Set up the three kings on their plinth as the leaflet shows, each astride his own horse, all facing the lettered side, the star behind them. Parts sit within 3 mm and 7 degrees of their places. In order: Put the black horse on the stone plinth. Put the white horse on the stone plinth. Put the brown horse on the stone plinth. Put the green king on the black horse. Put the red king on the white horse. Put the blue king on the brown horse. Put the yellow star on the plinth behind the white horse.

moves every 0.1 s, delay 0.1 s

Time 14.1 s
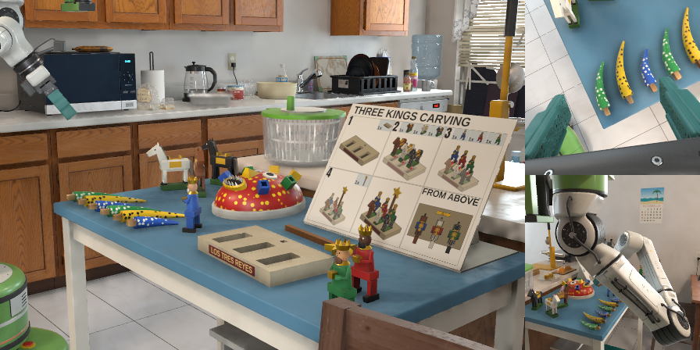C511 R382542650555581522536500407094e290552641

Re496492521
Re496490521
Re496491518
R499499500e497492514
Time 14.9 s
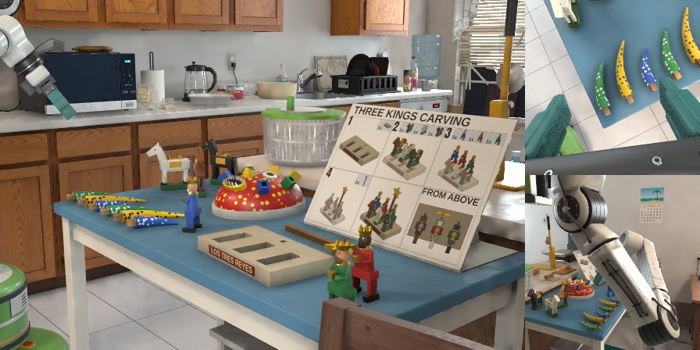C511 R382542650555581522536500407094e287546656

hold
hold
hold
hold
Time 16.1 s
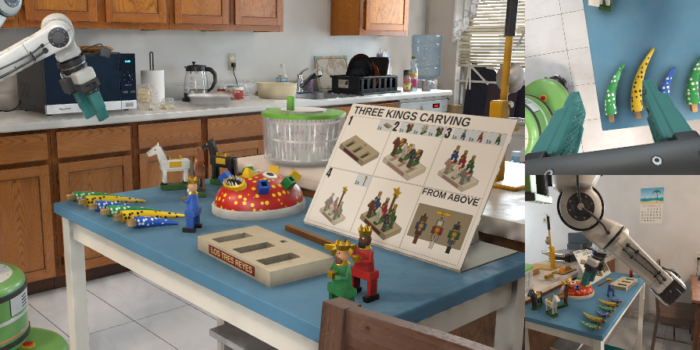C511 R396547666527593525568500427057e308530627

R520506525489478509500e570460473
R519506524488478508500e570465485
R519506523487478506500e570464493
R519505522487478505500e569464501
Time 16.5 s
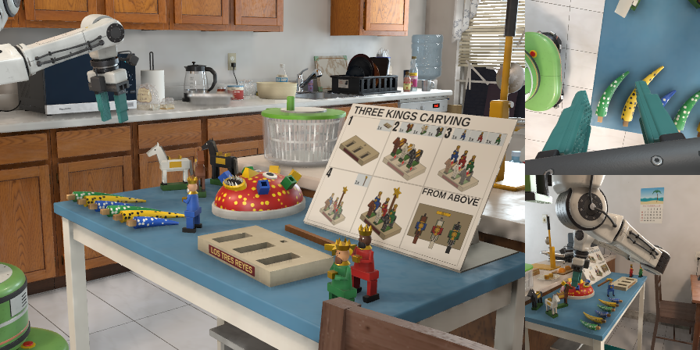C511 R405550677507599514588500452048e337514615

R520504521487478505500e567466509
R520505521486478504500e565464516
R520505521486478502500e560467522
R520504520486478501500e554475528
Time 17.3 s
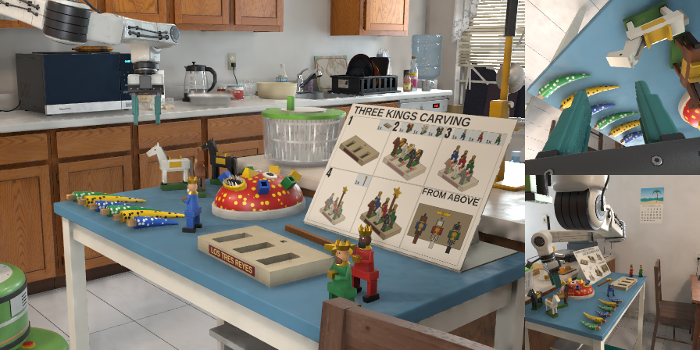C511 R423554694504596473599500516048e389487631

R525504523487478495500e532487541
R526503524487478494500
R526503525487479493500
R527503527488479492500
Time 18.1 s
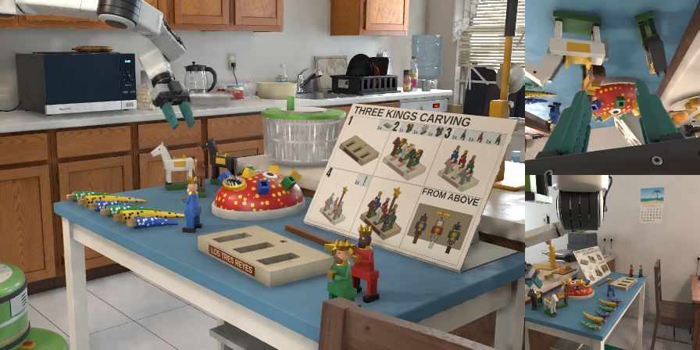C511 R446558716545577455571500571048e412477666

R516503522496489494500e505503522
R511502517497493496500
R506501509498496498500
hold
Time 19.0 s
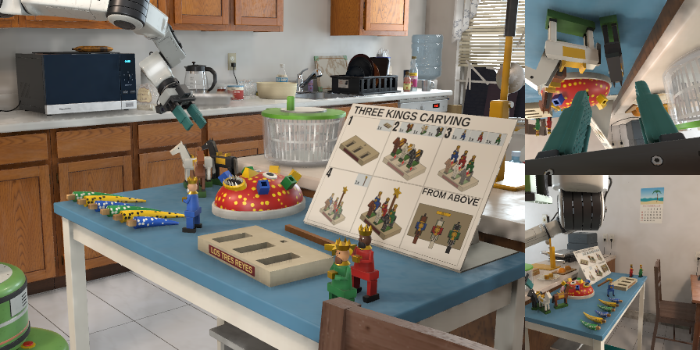C511 R454560725557571458559500581048e415478677

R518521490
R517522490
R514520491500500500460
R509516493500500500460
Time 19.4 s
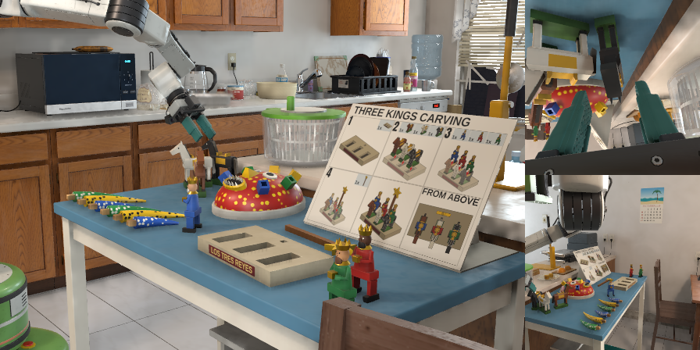C511 R461568721556571458560500580048e414482676

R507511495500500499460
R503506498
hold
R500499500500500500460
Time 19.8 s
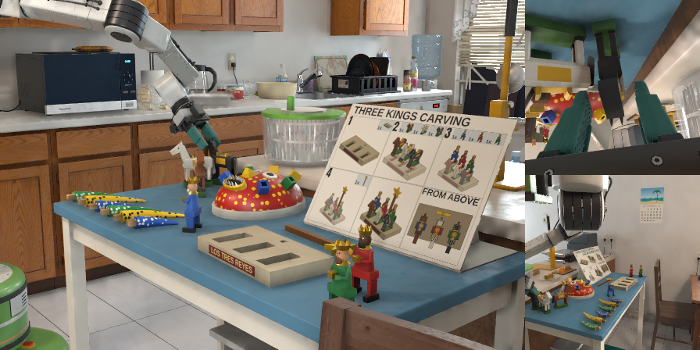C511 R464574718557571458560500580042e414485677

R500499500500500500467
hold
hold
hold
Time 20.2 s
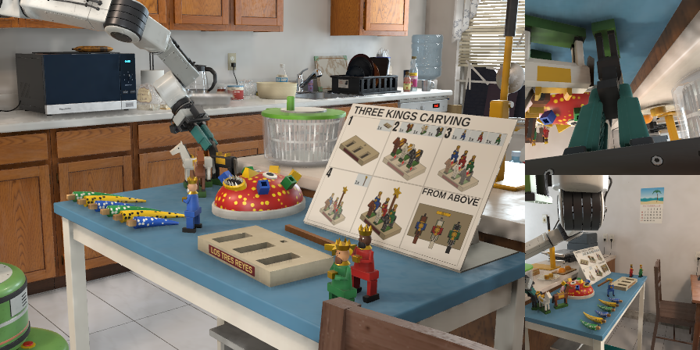C511 R464574718557571458560500580016e414485677

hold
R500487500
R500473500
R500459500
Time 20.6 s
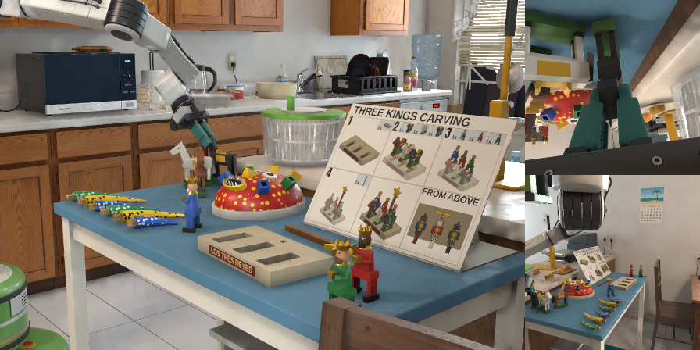C511 R464570718557571458560499580016e414484676

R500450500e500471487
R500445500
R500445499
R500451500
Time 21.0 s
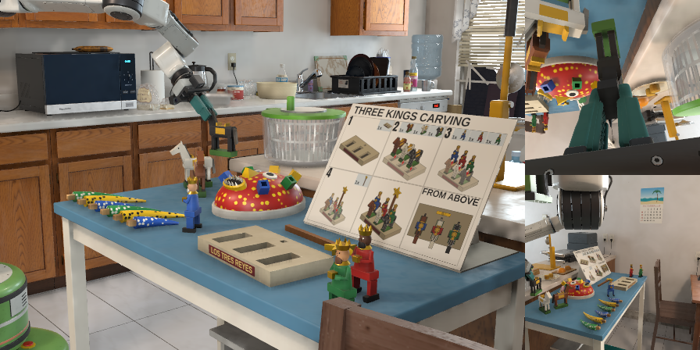C511 R464549719557571458560499580016e414472671

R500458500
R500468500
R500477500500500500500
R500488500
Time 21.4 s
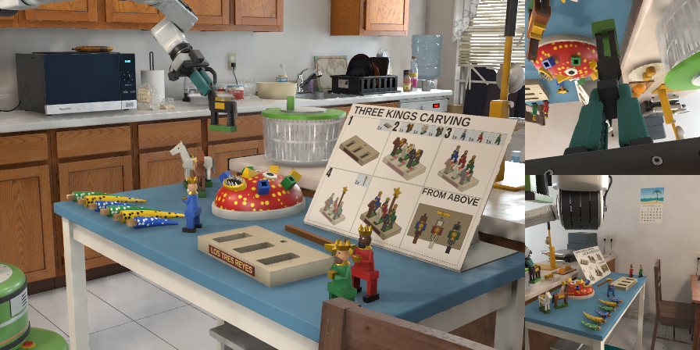C511 R464533718557571458560499580016e413460669

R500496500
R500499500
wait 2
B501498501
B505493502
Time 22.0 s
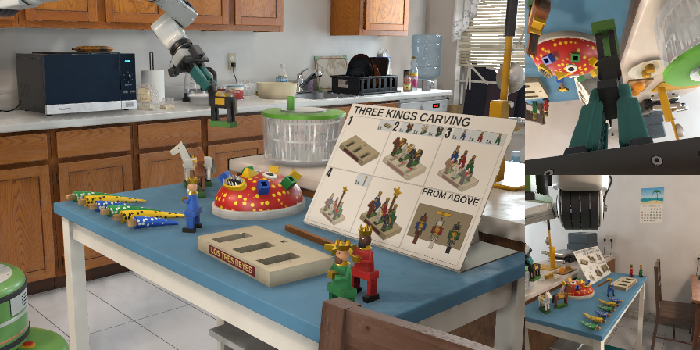C511 R464531718557571458560499580016e413458669

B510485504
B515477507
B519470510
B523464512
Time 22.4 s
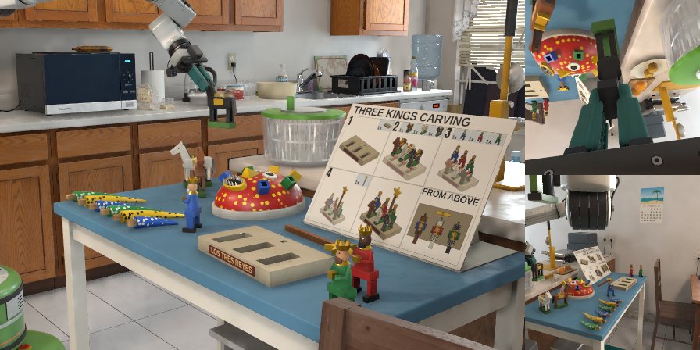C511 R463531714557571459559499581016e412458663

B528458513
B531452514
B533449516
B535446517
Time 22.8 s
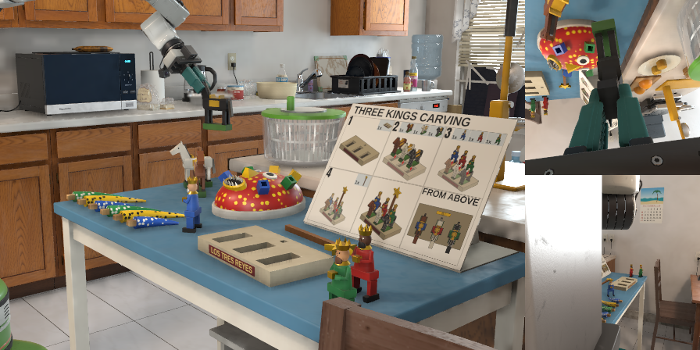C511 R460531700559571461556499583016e412458647

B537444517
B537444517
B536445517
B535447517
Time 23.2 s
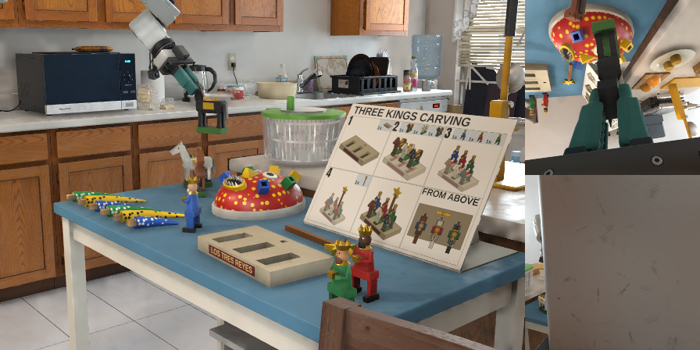C511 R457531681561571464551499586016e412458626

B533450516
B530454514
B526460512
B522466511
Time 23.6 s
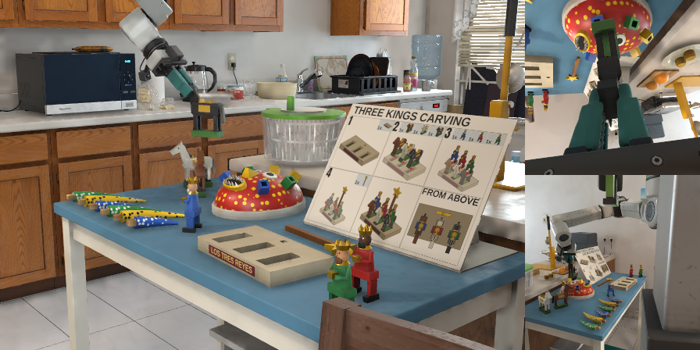C511 R456531664562571467547499588016e413458607

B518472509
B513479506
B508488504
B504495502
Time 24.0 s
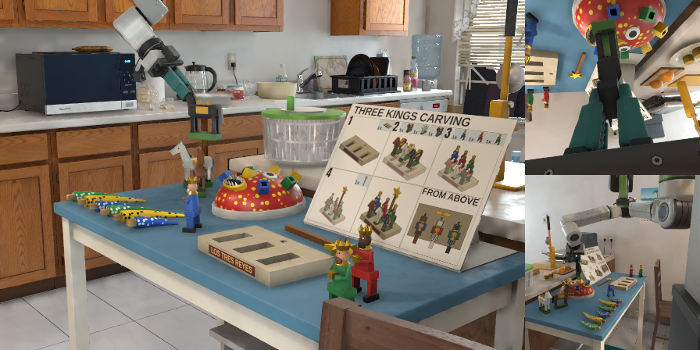C511 R455531655563571469544499590016e414458596

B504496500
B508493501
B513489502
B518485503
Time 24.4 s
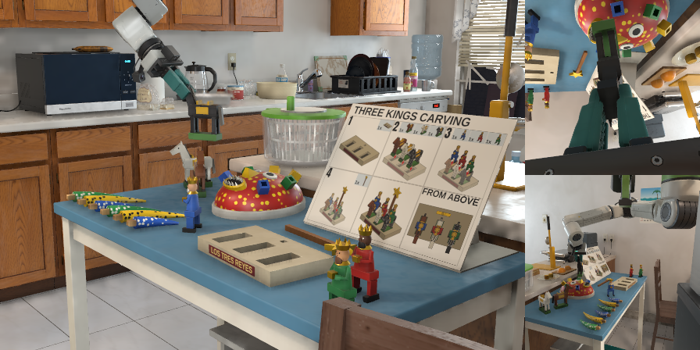C511 R455531652564571469544499590016e415458593

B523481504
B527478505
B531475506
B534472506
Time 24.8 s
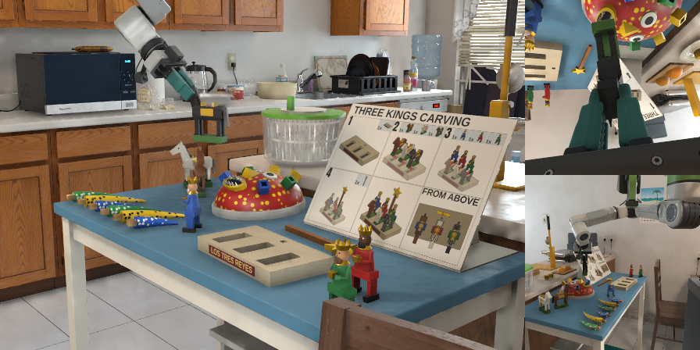C511 R459531642564571470543499590016e419458583

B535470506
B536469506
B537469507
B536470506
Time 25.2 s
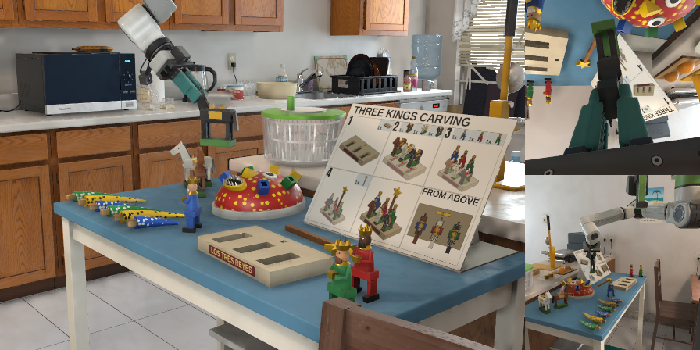C511 R465531626564571471541499591016e426458566

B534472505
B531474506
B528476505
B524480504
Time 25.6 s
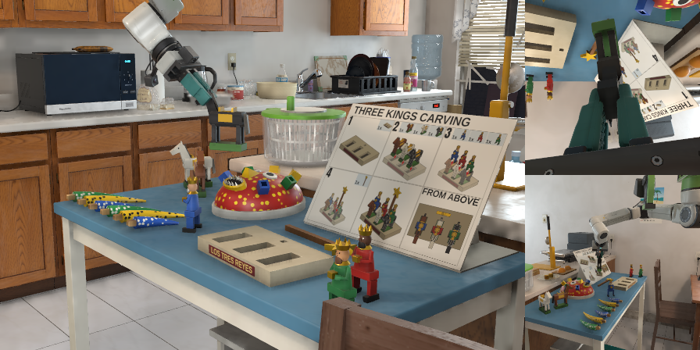C511 R472531610565571473539499592016e435458547

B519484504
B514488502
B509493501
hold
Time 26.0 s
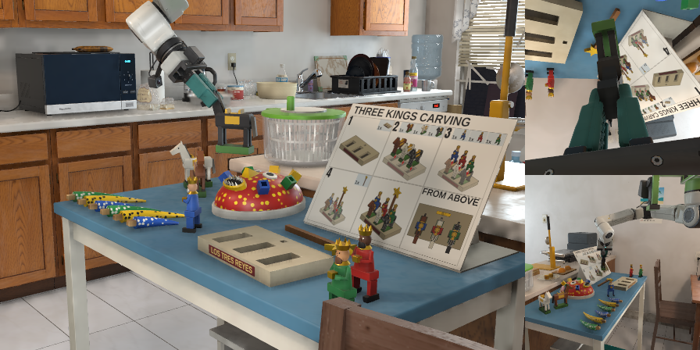C511 R475531602565571473538499592016e438458541

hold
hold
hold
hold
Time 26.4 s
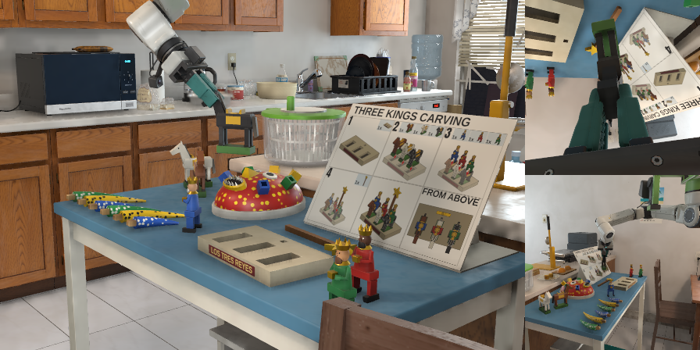C511 R475531602565571473538499592016e438458541

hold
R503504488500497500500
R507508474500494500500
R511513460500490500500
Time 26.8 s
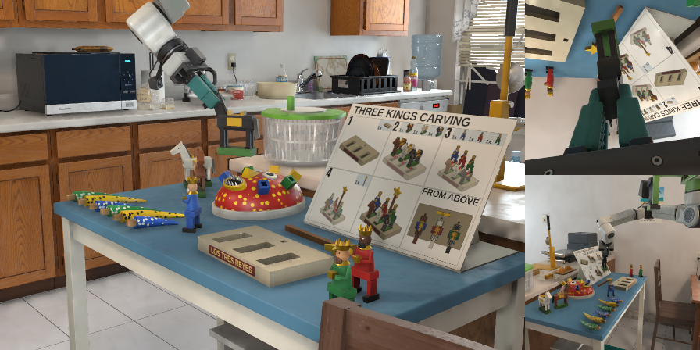C511 R476532598566571475536499593016e438458539

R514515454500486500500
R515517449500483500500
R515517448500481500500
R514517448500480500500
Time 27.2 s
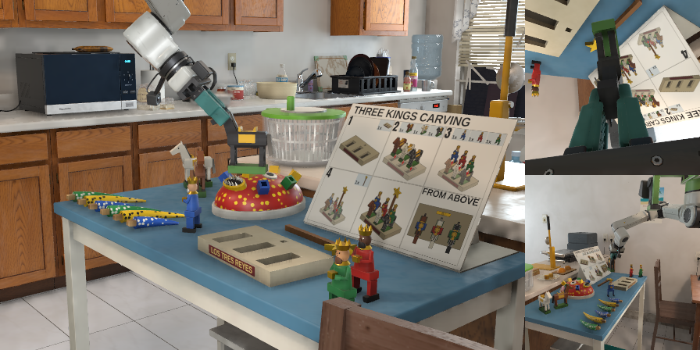C511 R482539579570571490515499599016e434456516

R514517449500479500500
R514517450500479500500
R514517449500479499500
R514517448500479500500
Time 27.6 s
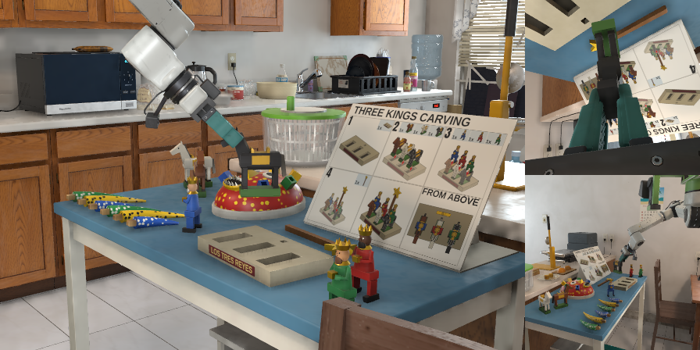C511 R488547557569571511484500599016e422454493

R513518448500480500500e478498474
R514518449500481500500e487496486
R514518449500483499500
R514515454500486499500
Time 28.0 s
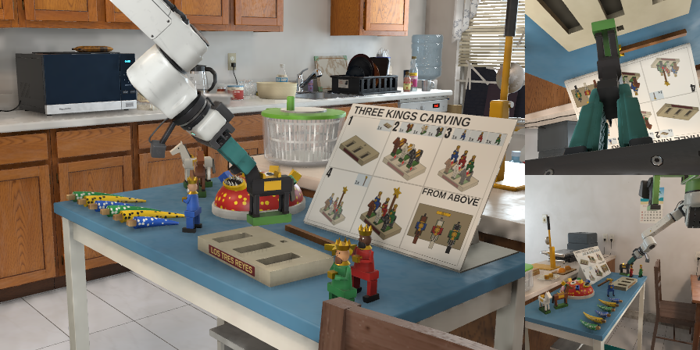C511 R494555535563571531457500590016e413452482

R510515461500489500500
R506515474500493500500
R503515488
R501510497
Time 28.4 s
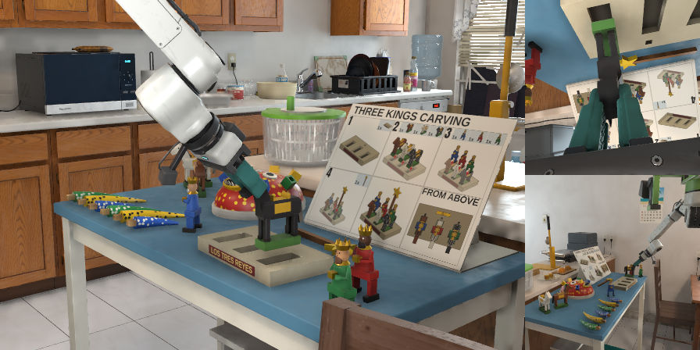C511 R497562520559571540444500583016e416451486

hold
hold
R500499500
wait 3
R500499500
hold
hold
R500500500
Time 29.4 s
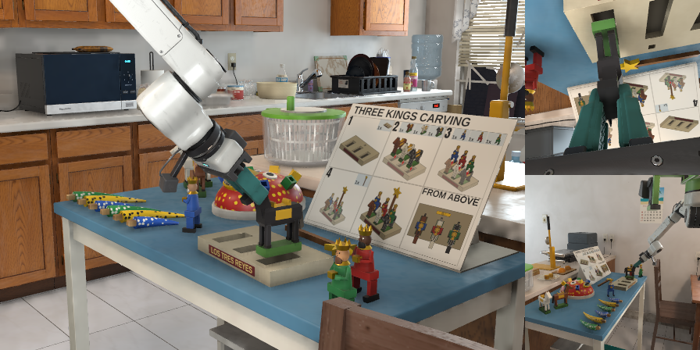C511 R498563520559571539444500583016e417453486

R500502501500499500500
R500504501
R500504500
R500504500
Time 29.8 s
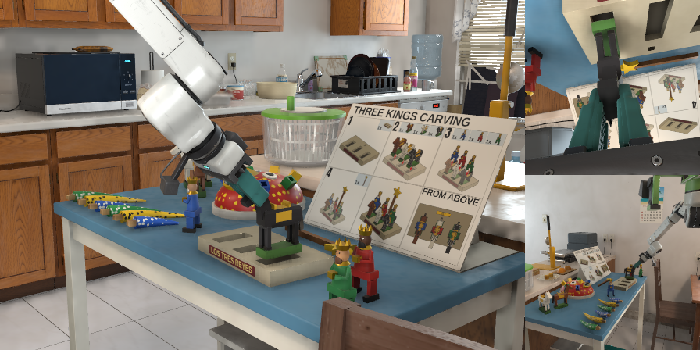C511 R498565520558571540444500583016e417454487

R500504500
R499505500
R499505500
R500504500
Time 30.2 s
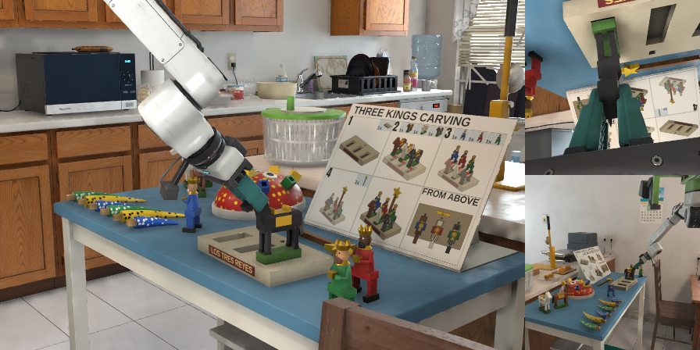C511 R498567520558571540444500583016e418456487

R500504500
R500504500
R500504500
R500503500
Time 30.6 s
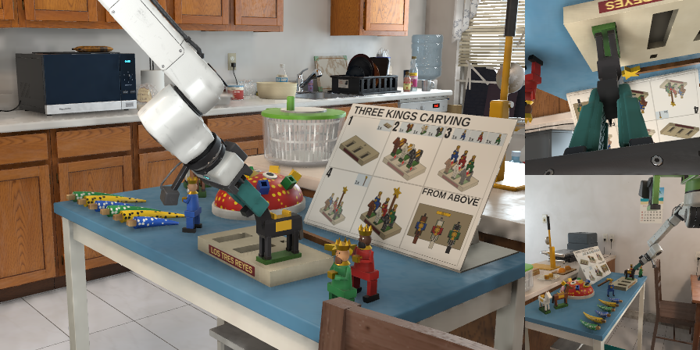C511 R498569520558571540444500583016e418458486

hold
hold
R500500500500500500522
hold
hold
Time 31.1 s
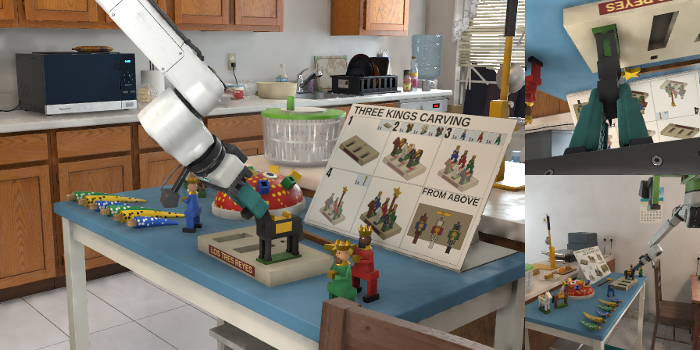C511 R498569520558571540444500583016e418459486

hold
hold
hold
R499498500
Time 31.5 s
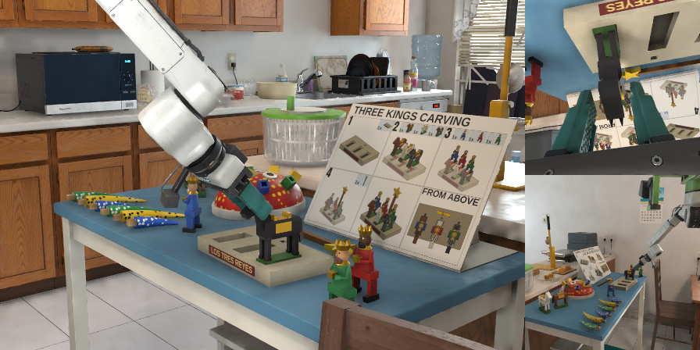C511 R498570520558571540444500583038e418459486

R496487498
R492475497500500500510
R486470506
R480472520500501500500
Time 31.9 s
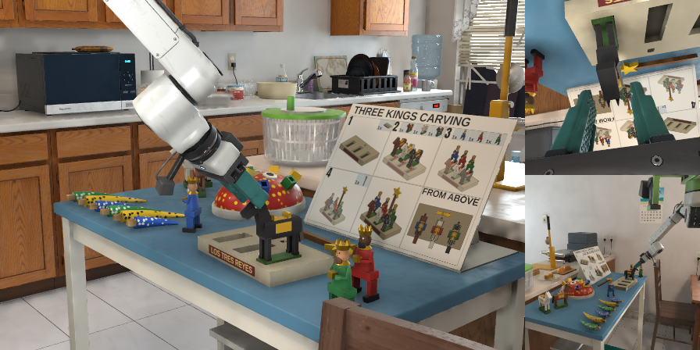C511 R494561520559571540444500583038e415451484

R476481537
R474491550500502500500
R474498556500502500500
R475499556500502500500e495533488
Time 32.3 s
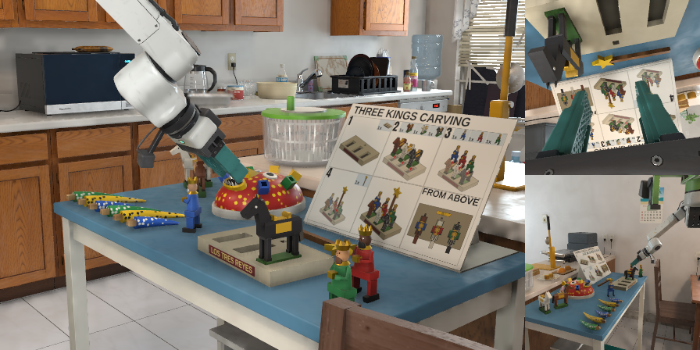C511 R485556537559571538446500584048e410450480

R475499557500502500500e501534496
R475499557500502500500
R475500556500503500500
R476499556500503500500
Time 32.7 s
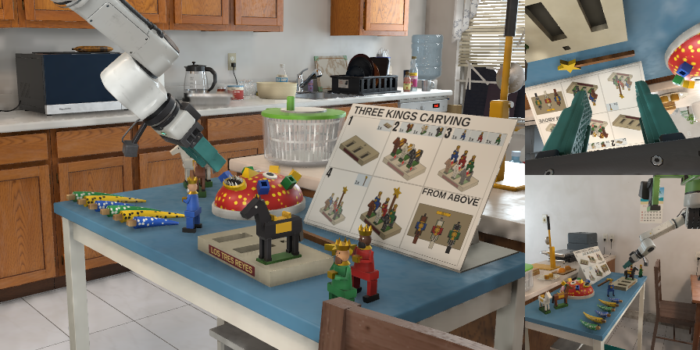C511 R475556561560571536448500586048e410465477

R476501557500503500500
R476501556500503500500
R475501556500503500500
R475501556500503499500
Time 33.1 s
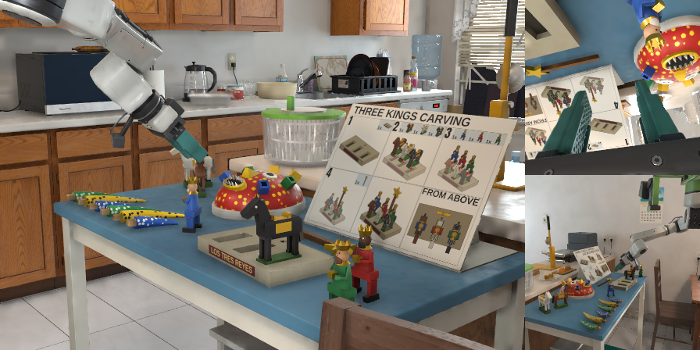C511 R465556585562571534452500588048e418480487

R475501557500503499500
R476501556500503500500
R476501556500503500500
R476502556500503500500e512524561
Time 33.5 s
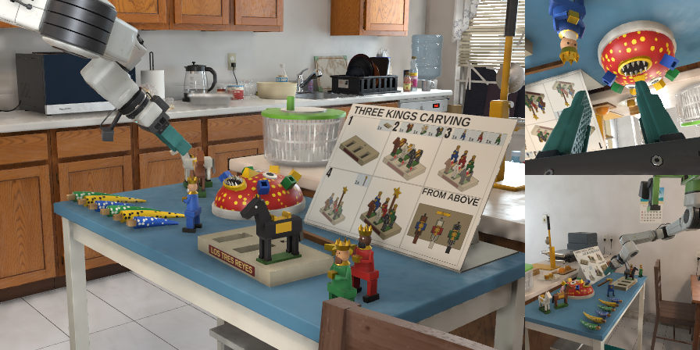C511 R455557609563571531456500590048e428492508

R475501557500503500500
R475501556500503500500
R475502556500502500500
R475502556500502500500e501497570
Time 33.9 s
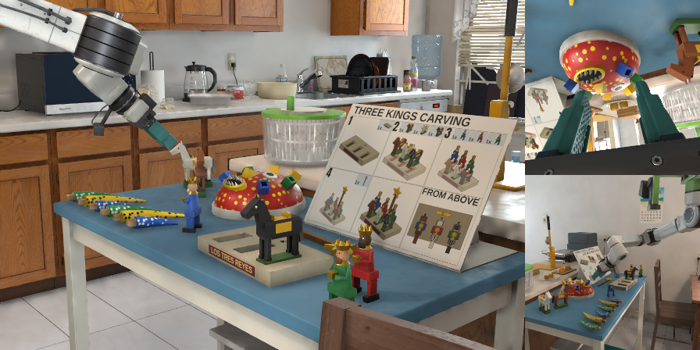C511 R444558633565571528460500592048e433500535

R475501556500503500500e500480577
R476500556e495473577
R476501556501502500500e487482570
R475501556501502500500e480485567
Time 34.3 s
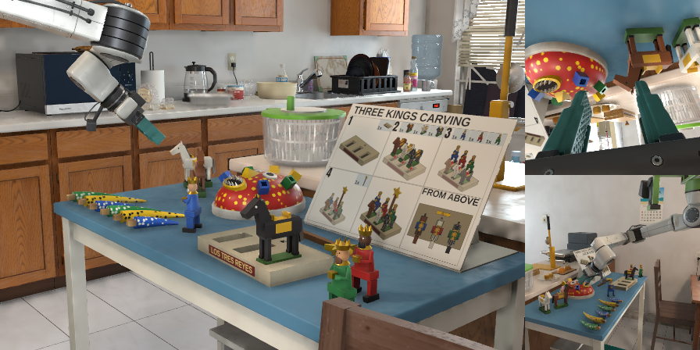C511 R434558657566571526463500593048e432495566

R475500556500502500500e474492562
R476500554500502500500
R479501547
R482501540500501500500e473491539
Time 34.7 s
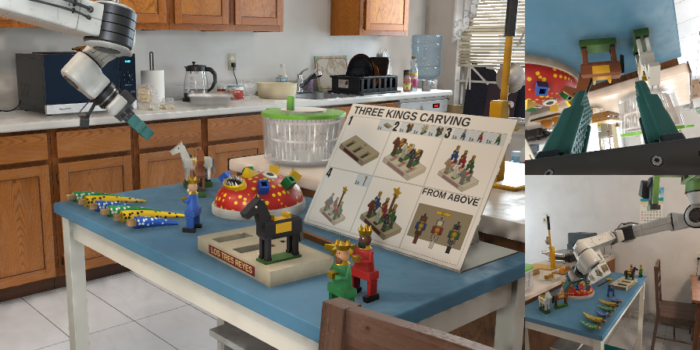C511 R424559680567571523467500594048e422492593

R486501531e477490531
R491499523
R495500511
hold
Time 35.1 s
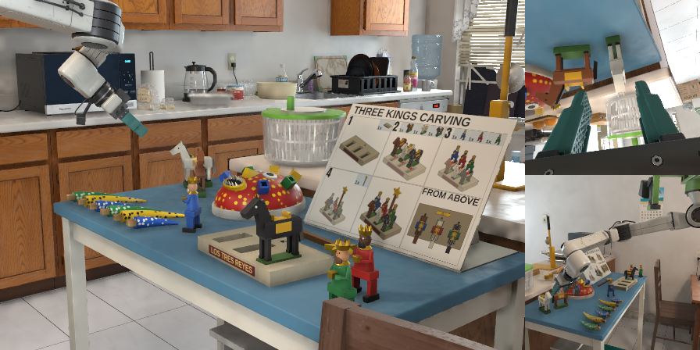C511 R419559693567571522468500595048e411489607

hold
hold
R503500501504504502500
R505500502508509504500
R507499502512514506500
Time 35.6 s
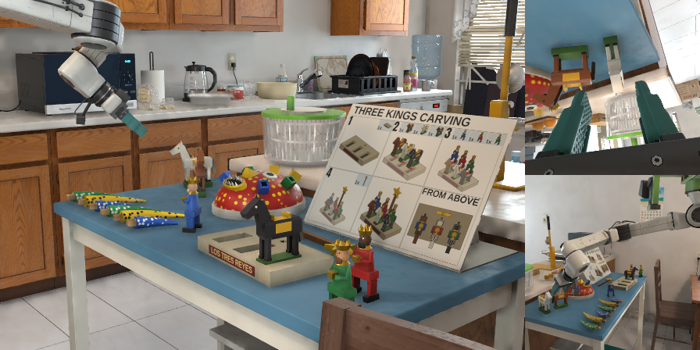C511 R419559693567571523470498595048e411490607

R507499502515517507500e501502499
R508499502516519508500e501499500
R508499503517519508500e501501499
R508498503517520508500
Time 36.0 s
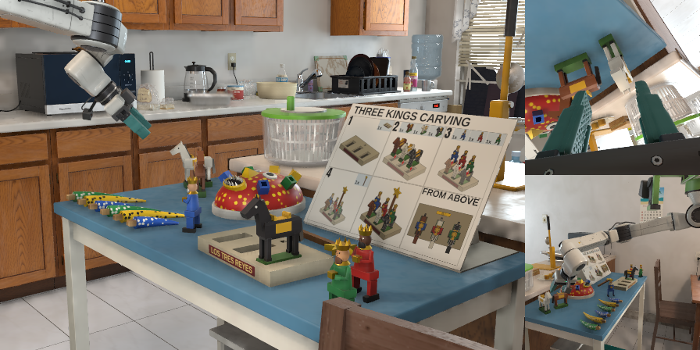C511 R422559694565573522494476597048e411491607

R507499502517520508500
R506500501516520508500e501501499
R506500501516521508500e501498500
R506499503516521508500
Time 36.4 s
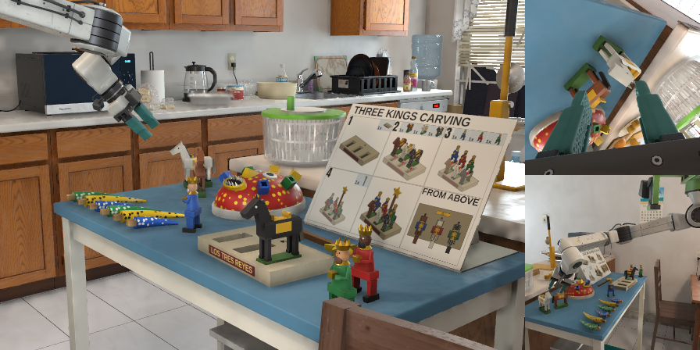C511 R426559695562575521530453583048e412492606

R505499503516521508500
R506499502516521508500
R506499502516521507500e500502498
R506500501516521507500e501497500
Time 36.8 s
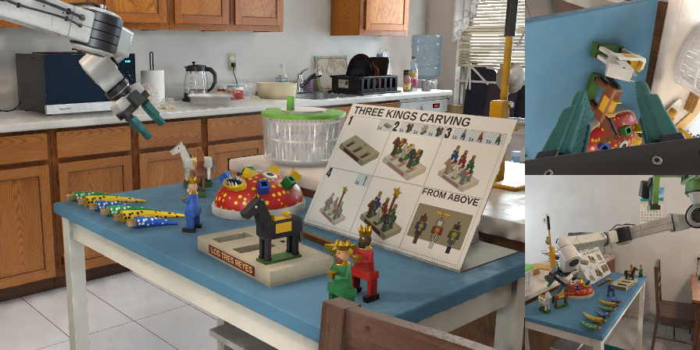C511 R428559696560578520558441556048e411494605

R505500502515521508500
R505499502515522508500
R505499502515522507500
R505499501515521507500
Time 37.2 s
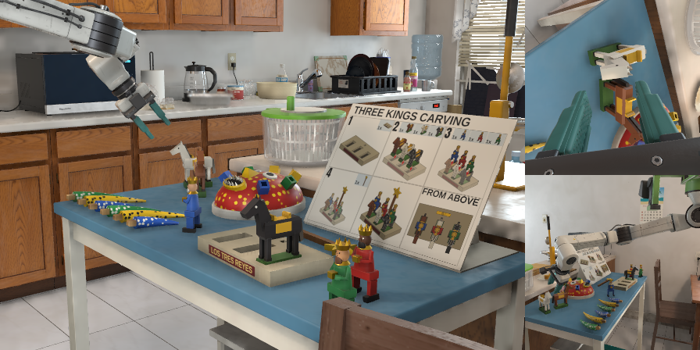C511 R431559697557580519576439524048e411494605

R506499501515522507500e500499501
R506500502514522507500e499497502
R505499503514522507500
R506499502514522508500
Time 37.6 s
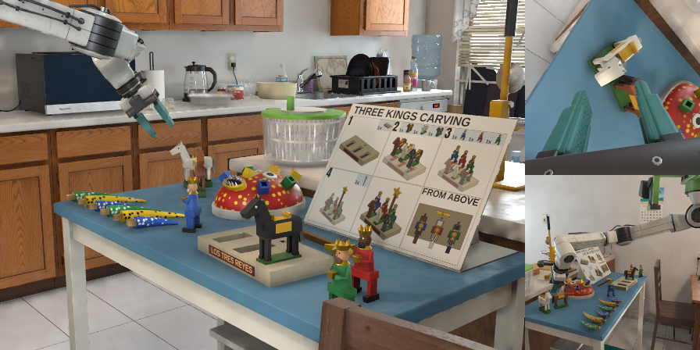C511 R433559697555581518583447486048e411494606

R506499502514523507500
R506500502514523507500
R506500502514523507500e498500502
R507499502513523507500e498496503
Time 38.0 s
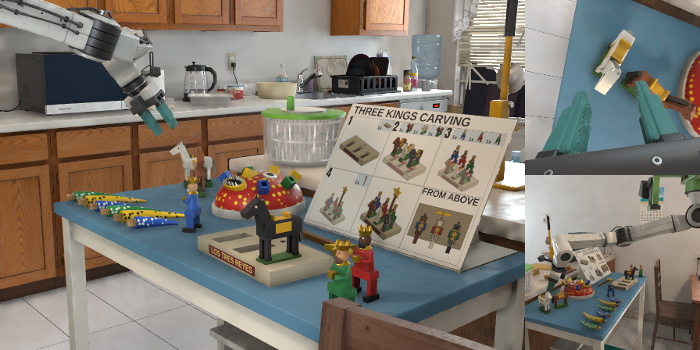C511 R435559698552583517577462448048e410496606

R507498502513523506500e498496503
R506499502513522506500
R507499502512522506500
R507499503511520506500
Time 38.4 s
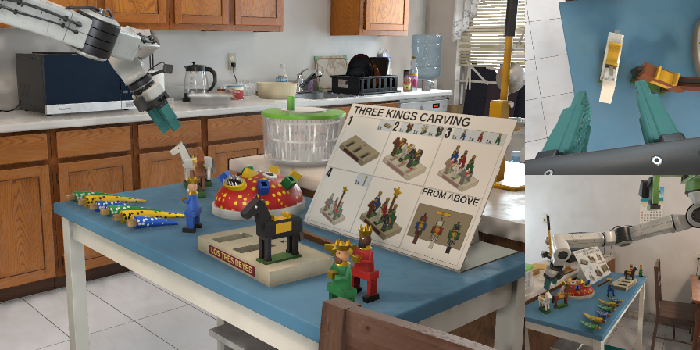C511 R439558699550585516554485417048e409495608

R506499503509517505500
R505499501507513503500
R504499501505509502500
hold
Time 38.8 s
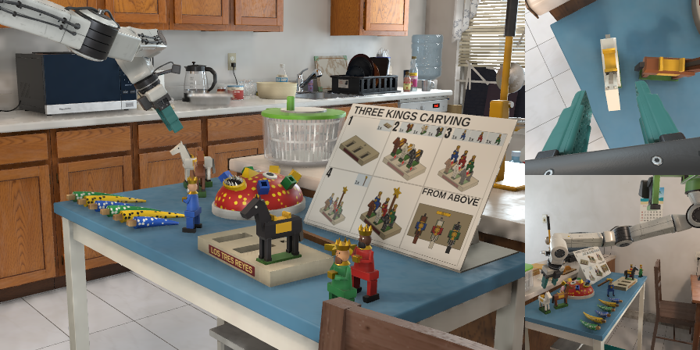C511 R441558700548586516535498406048e408495609

hold
R500500500500500500500
hold
hold
R500506501
